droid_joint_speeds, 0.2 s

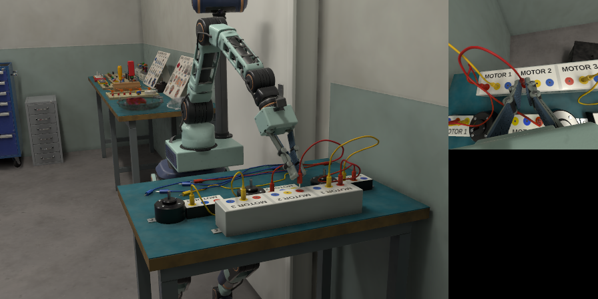R joints -1 29 5 89 3 25 -8, 725 78 940, 60 11 -79, 19 -98 1, 12. Torso joints 218. Base. Camera 1827 -480 1333, -92 30 -26, 32 95 -2

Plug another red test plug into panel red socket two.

[0.08, 0.00, 0.07, 0.08, 0.06, -0.12, -0.06, 1.00, 0.000, 0.000, 0.000, 0.00]
